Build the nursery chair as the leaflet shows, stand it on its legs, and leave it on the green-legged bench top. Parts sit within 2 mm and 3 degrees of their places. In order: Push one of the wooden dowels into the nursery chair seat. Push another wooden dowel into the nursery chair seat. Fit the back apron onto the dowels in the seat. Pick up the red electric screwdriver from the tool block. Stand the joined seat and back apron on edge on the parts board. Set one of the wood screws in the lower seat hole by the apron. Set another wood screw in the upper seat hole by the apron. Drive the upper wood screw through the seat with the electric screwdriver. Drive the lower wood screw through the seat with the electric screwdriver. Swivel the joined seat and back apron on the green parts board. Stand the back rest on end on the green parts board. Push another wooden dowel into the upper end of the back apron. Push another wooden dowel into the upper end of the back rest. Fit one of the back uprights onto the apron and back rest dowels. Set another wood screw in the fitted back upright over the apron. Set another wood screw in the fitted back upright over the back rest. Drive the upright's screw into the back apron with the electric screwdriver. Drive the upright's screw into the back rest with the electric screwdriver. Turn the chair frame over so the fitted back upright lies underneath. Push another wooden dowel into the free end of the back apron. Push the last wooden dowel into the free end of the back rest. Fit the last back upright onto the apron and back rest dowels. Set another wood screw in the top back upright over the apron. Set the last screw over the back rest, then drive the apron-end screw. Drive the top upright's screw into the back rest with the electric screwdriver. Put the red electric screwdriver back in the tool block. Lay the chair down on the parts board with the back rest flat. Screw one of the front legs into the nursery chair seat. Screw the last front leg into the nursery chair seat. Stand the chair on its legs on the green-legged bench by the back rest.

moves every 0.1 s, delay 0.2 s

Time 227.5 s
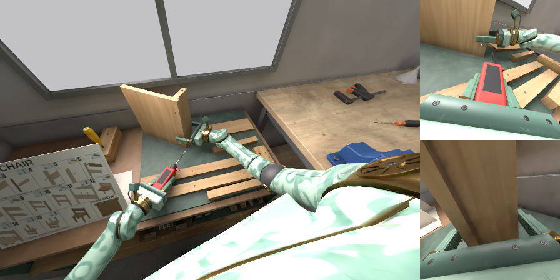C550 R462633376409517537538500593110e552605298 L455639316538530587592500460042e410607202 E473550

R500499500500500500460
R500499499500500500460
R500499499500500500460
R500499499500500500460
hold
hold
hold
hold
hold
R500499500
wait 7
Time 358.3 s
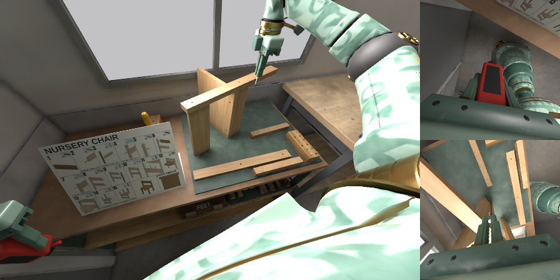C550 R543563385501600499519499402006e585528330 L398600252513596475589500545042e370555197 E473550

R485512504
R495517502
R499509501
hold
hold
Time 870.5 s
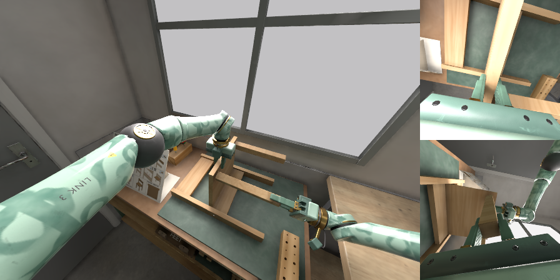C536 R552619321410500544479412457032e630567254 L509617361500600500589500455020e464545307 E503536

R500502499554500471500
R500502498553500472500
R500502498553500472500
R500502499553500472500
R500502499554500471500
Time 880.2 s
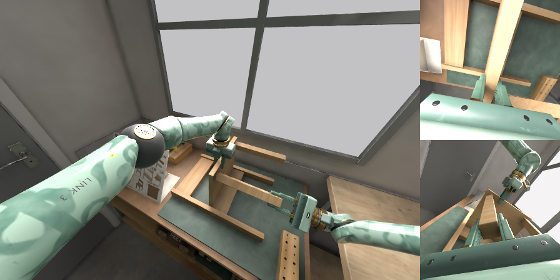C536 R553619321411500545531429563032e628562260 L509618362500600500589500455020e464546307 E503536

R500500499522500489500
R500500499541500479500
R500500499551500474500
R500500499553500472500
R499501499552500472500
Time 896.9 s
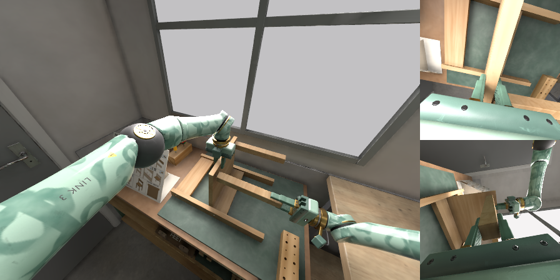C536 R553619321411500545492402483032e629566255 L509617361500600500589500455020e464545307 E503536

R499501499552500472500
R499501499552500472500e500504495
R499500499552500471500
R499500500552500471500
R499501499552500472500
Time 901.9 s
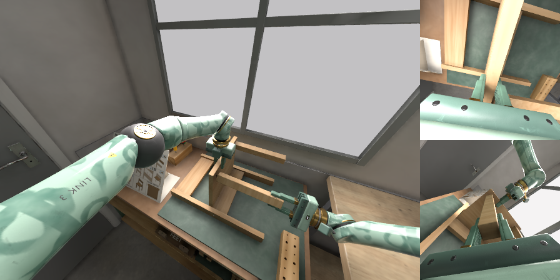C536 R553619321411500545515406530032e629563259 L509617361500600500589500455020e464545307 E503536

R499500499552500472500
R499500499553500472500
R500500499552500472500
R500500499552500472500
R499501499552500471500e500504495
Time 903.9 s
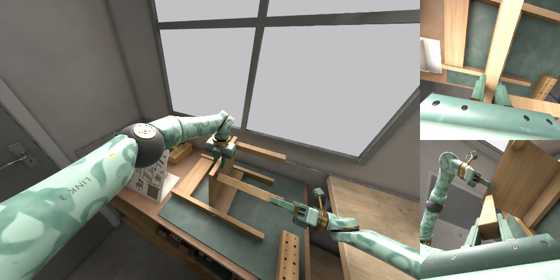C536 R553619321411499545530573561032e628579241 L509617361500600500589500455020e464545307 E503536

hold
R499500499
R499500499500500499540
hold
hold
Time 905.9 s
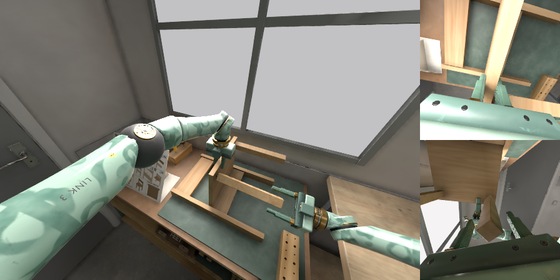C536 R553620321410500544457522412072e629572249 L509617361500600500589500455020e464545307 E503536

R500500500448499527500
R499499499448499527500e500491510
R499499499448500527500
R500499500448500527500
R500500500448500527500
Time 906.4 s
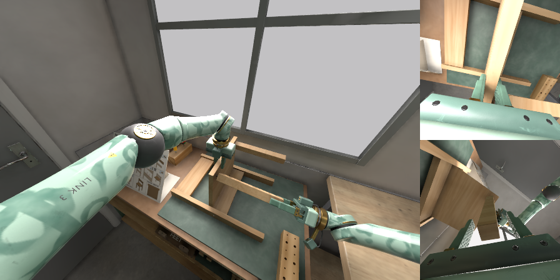C536 R552619321410500544471425441072e630568253 L509617361500600500589500455020e464545307 E503536

R500499500448499527500
R499499499447500528500e498492511
R500499500448500528500
R500499500452500526460
R500500500469499516460
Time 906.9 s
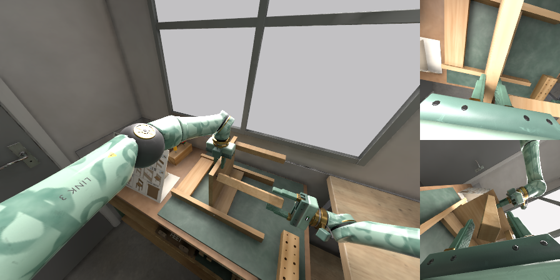C536 R552619321411500545515406531072e629564257 L509617361500600500589500455020e464545307 E503536

R499500499488500506460
R500500499498500501468
R500500499504500498500
R500499500521500488500
R500499499540500478500
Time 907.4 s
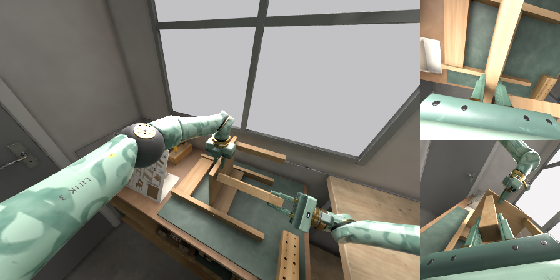C536 R553619321410500545531429563032e628562260 L509617361500600500589500455020e464545307 E503536

R500500499550500473500
R500501499552500473500
R500500499552500472500
R500500499553500472500e501504494
R500500499552500472500
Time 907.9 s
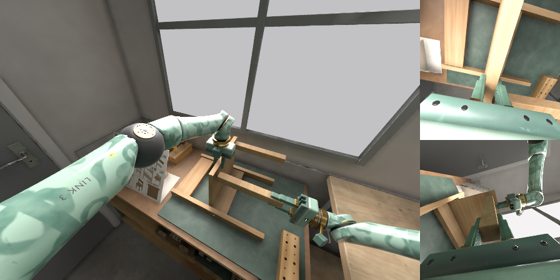C536 R553619321411499545497400492032e629565256 L509617361500600500589500455020e464545307 E503536

R500500499552500472500
R500500499552500472500
R500500499552500472500
R500500499552500471500
R499500498552501471500
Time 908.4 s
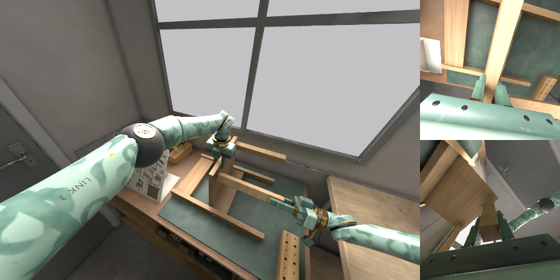C536 R553619321410499544460460418032e629569252 L509617361500600500589500455020e464545307 E503536

R499501499552500472500
R500501499552500472500
R500500499552500471500e500503495
R499500499552501471500
R500500499552500471500
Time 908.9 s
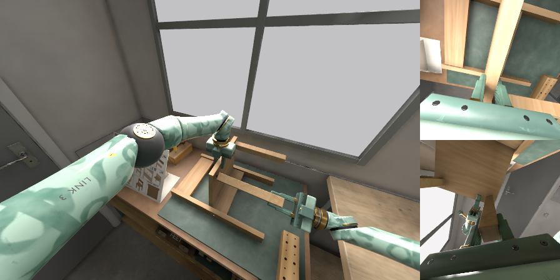C536 R553619321410499544464561429032e629573248 L509617361500600500589500455020e464545307 E503536

R500501499552500472500
R500501499552500472500
R499501499551501472500
R499500499552500472500
R500500499549500474500e499505495
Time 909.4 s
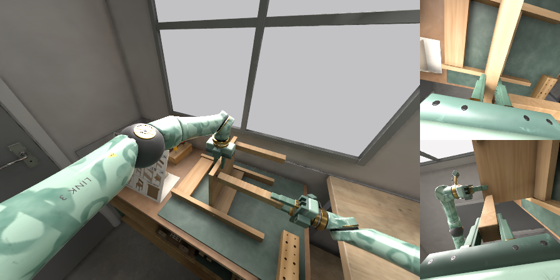C536 R553619321410499544506599515032e628577244 L509617361500600500589500455020e464545307 E503536

R501500499531500483500
R502500498
R503500498
R503500497
hold
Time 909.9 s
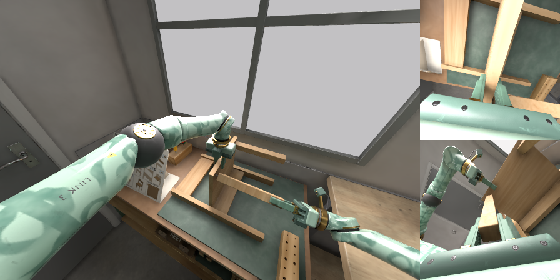C536 R553619321411499545532570564032e628579241 L509617361500600500589500455020e464545307 E503536

R504500497
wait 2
R502500499
R500500500500499499540
R499500499500499499540
R499500499499500500535
R500499500
hold
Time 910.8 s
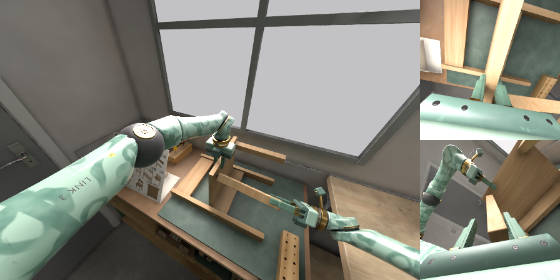C536 R552619321410500544532569565072e628579242 L509617361500600500589500455020e464545308 E503536

hold
R499501499
R500506499501500503500
R500510500499500507500
R500507500481499515500
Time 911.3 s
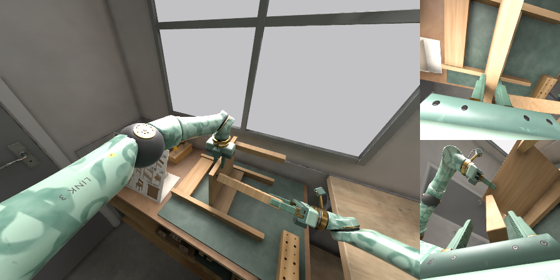C536 R553619321411500545532570564079e628579241 L509617361500600500589500455020e464545307 E503536

R499503499461498522500
R500500500450497526500
R500499500448496527500
R500499500448496527500
R500499500448497526500e503489510
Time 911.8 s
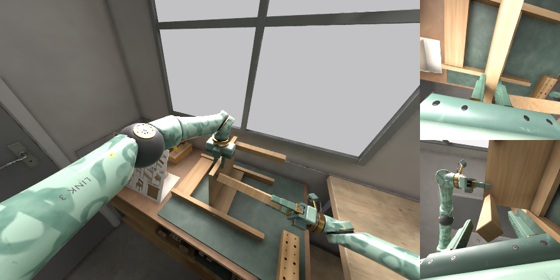C536 R552622321411494545506597525079e626581244 L509617361500600500589500455020e464545307 E503536

R500500499447497527500
R500499499447496527500
R500500500448496527500
R500499500448496527500
R500499499448497527500
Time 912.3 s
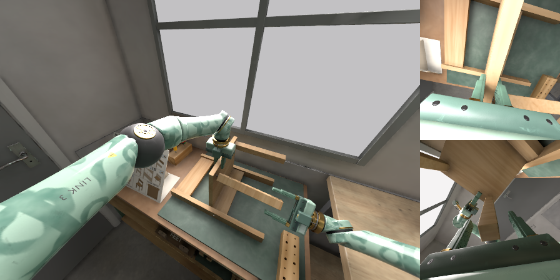C536 R552622321411495544464568436079e627577249 L509617361500600500589500455020e464545307 E503536

R500499500448497527500e501490510
R500500500448496527500
R499500500448496527500
R499500499448496527500
R500499500448496527500
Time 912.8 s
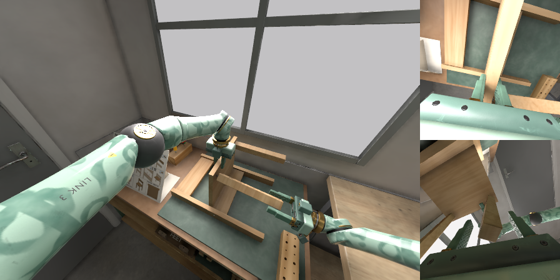C536 R553622321411494544459469414079e627573253 L509617361500600500589500455020e464545307 E503536

R500499500448496527500
R500499500448496527500
R500499500448497527500e498491511
R500499500448497527500
R499499500448496527500
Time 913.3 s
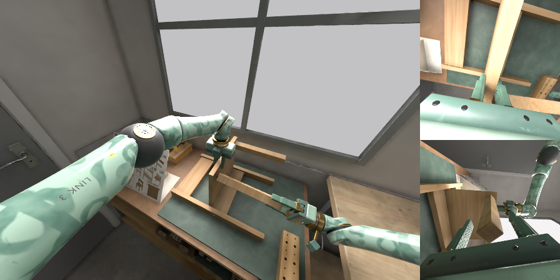C536 R553622321410495544497402481079e627569257 L509617361500600500589500455020e464545307 E503536

R499500499451496526460
R500500500468498517460
R500500500488500506460
R500500500499500500462
R500499499
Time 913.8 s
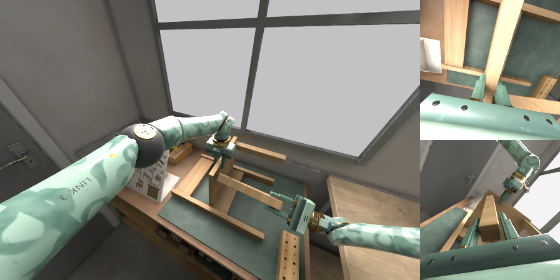C536 R552623321410494544534428560039e626566262 L509617361500600500589500455020e464545307 E503536

R500499499500500500500
hold
R500497499499500499500
R500494499499500497500
R500492499499500497500
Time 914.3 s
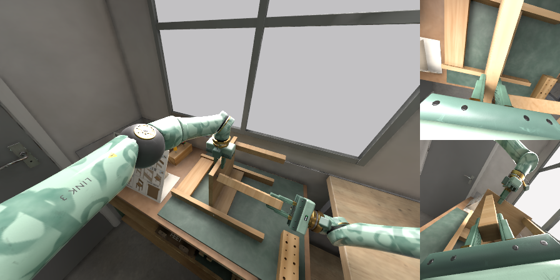C536 R552622321411495545535429561032e626566262 L509617362500600500589500455020e464545307 E503536

R500493499502499495500
R500495499517500489500
R500498499534500481500
R500499499543499477500e501504496
R500500499545499477500
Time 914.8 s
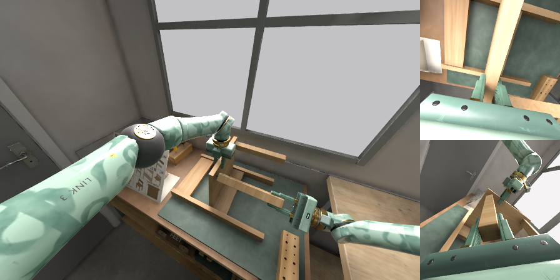C536 R553620321411500545528421555032e628562259 L509618361500600500589500455020e464545307 E503536

R499500499545500476500
R499500498544500476500
R500500499544499476500
R500500499544499476500
R499500499544500475500
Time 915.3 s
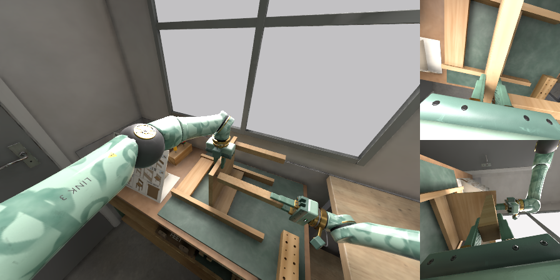C536 R552619321411499545490403479032e629566256 L509617362500600500589500455020e464545308 E503536

R499500498544500475500
R500501499545500475500
R500501499544500475500
R500501499544500475500e501502496
R500500499544500475500
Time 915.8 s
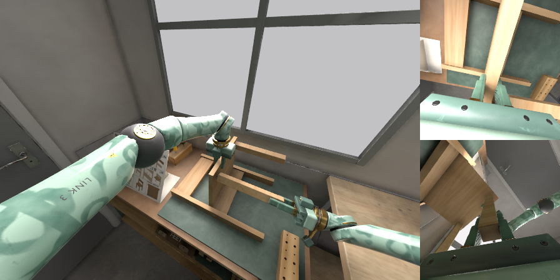C536 R553619321411499545459460418032e629569252 L509617361500600500589500455020e464545307 E503536

R500501499544500475500
R500500499544501475500
R500501499544501475500
R500500500544501475500
R500501500544501475500
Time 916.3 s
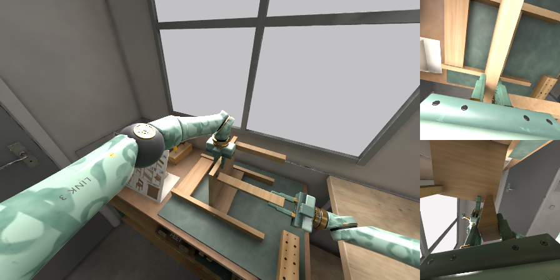C536 R552619321410499544460548422032e629572249 L509617361500600500589500455020e464545307 E503536

R500501500544501475500
R500501500544501476500e500503495
R500500499541501477500
R501500499527501485500
R502500498
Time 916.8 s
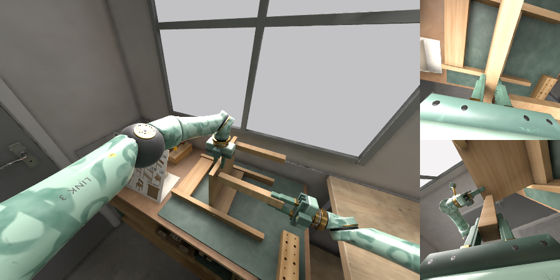C536 R553619321410499544492599487032e629575246 L509617361500600500589500455020e464545307 E503536

R504500498501500498500
R505500498
hold
hold
hold
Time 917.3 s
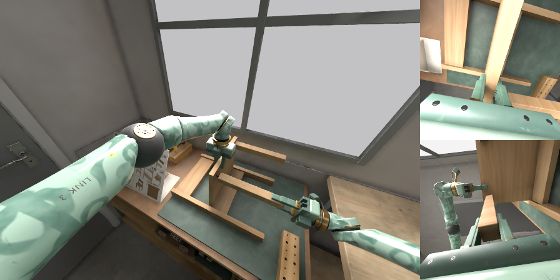C536 R554620320410501544507599511032e629575244 L509617361500600500589500455020e464545307 E503536

R500498499
R500498499
R499497500501500502500
R499496500501499502500
R499496500
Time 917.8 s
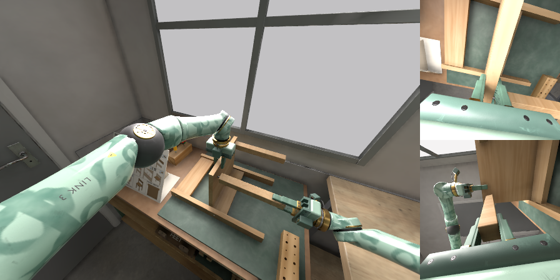C536 R554619320410501544506599511032e629575244 L509617361500600500589500455020e464545307 E503536

hold
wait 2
R499500500
R497500501
R496500502
R495499502
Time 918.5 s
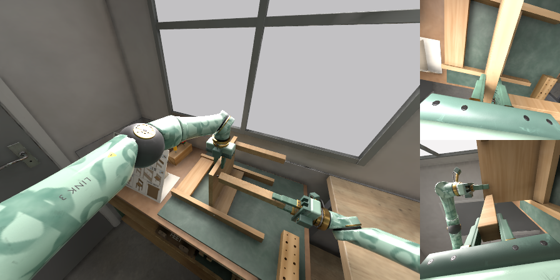C536 R554618321410500544505599511032e629575244 L509617361500600500589500455020e464545307 E503536

R496499501
R495498501
R495498502
hold
hold
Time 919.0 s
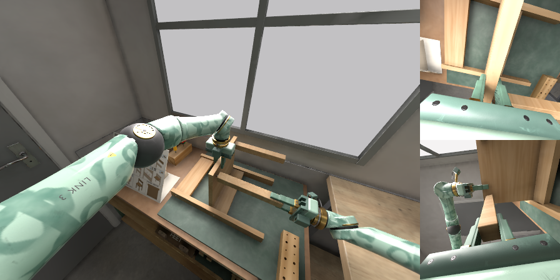C536 R552619321410500544505599511032e628576245 L509617362500600500589500455020e463545308 E503536

hold
R496498501500500501500
R497498500498500502500
R497499501493500505500
R497499501488500508500
R497498501485500509500
R497498501483500509500
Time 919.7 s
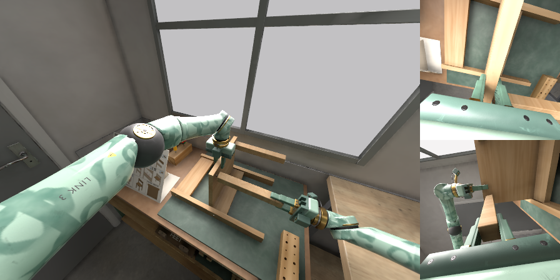C536 R552619321410500544503600506032e629576245 L509617361500600500589500455020e464545308 E503536

R497498501483500510500
R497499501483501510500
R497498501483501510500
R497498502483501510500
R497499502483501510500
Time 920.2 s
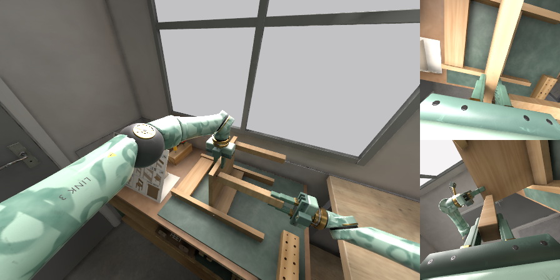C536 R552619321410499544488596477032e629575246 L509617361500600500589500455020e463545308 E503536

R497499502483501510500
R497499502483501509500
R497498502482501509500
R497499502480501511500
R497499502477501512500
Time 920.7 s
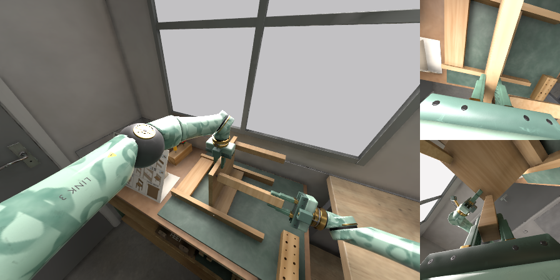C536 R552619321410499544474581448032e629574247 L509617362500600500589500455020e463545308 E503536

R497499502472501515500e500495506
R497499502467501517500
R497500502465501518500
R497500502463501519500
R497500502462501519500
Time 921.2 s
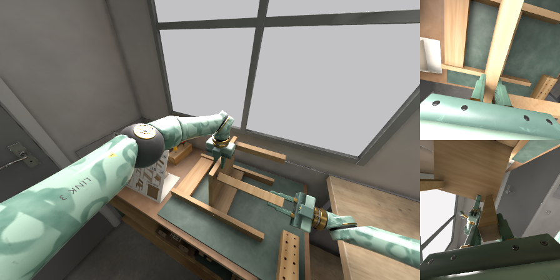C536 R552619321410499544459542419032e629572250 L509617362500600500589500455020e464545308 E503536

R497500502462501519500
R497500502462501518500
R497500502462501518500
R497501502462501518500e500492507
R497501502462501518500
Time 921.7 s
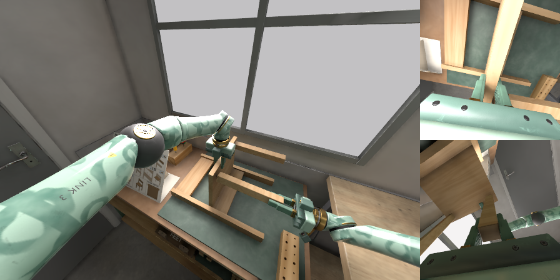C536 R552619321411499545458469415032e629570252 L509617362500600500589500455020e464545308 E503536

R497500502462501518500
R497501501461501518500
R496501501462501518500
R496501501462500518500
R496500501461500518500
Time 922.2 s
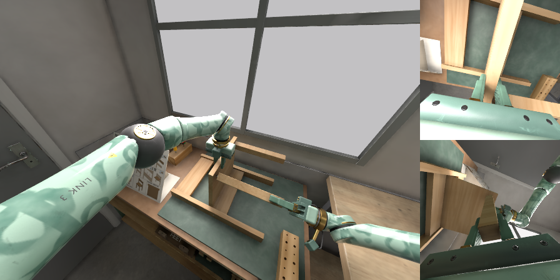C536 R552619321411499546479412457032e629567255 L509618362500600500589500455020e464546308 E503536

R496500501462500518500e499491510
R496500501465500517500
R496500501468499515500
R496500501473499512500
R496500501479499509500
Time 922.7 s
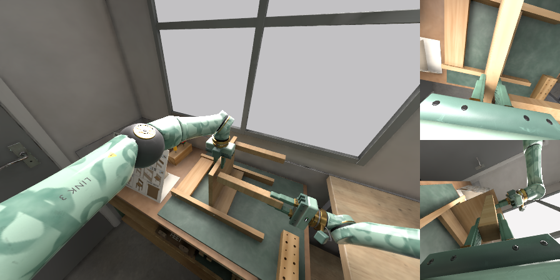C536 R552619321411500546511403521032e629563258 L509617362500600500589500455020e463545308 E503536

R497500500487499506500
R498500499492500503500
R500500498
R502500498
hold
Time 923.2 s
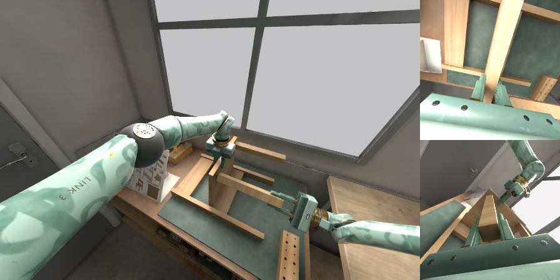C536 R552619321411501545525417551032e629562259 L509617361500600500589500455020e464545308 E503536

L500499499
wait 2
R500500499
R499501499500499499540
R499501499500499499540
R499500499500500499534
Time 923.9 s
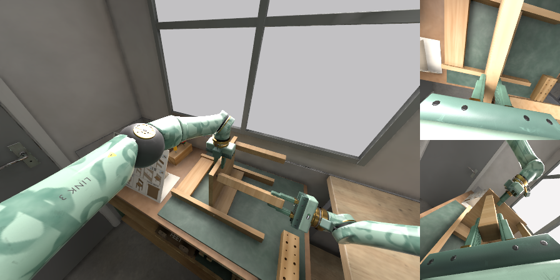C536 R552619321411501545525418551032e629561259 L509617361500600500589500455020e464545307 E503536

hold
hold
hold
R500501500500500501500
R500505501501500504500
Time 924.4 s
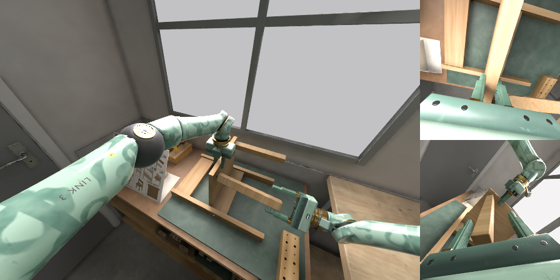C536 R552619321411502545524418551078e629561259 L509617361500600500589500455020e464545307 E503536

R499509502507500504500
R499507501524500494500
R499503500541502481500
R500500499550504474500
R500499499552504473500
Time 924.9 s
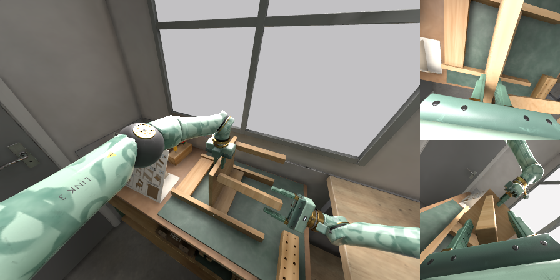C536 R552622321411495544524411539078e626566261 L509617361500600500589500455020e464545307 E503536

R501500499552503472500
R500500499552504472500e501505493
R500500499552504472500
R500499499552503473500
R500500499552503473500
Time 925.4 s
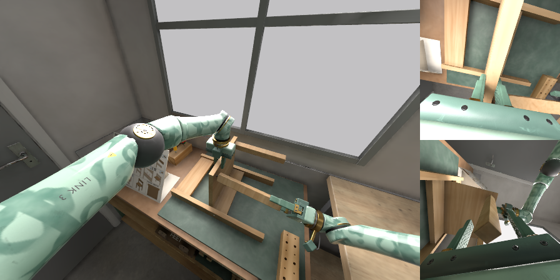C536 R552622321411495545480416449078e627570256 L509617361500600500589500455020e464545307 E503536

R500499499552504473500
R500499499553504472500
R500500499553503472500
R500500499552503473500
R500500499552504473500e499506494
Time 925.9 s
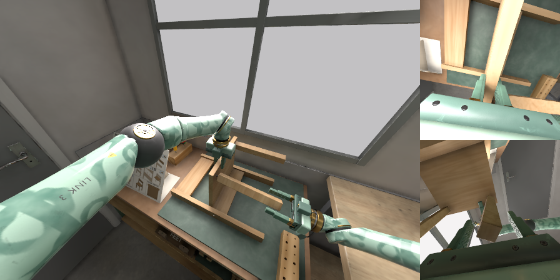C536 R552622321411495545455508411078e627574251 L509617361500600500589500455020e464545307 E503536

R500499499552504473500
R500499500552503473500
R500500499552503473500
R500500499553504473500
R500500499552504473500
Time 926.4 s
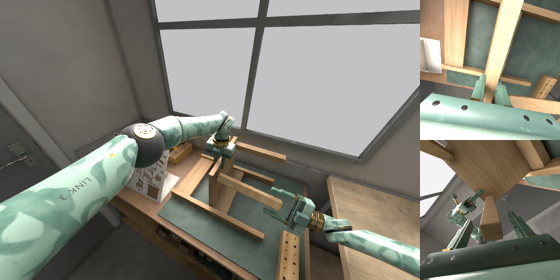C536 R552622321411495544478591465078e627578247 L509617361500600500589500455020e464545307 E503536

R500500499552503473500
R500499499552503473500e497508493
R500499499549503475460
R499499499532502484460
R499500499512501494460
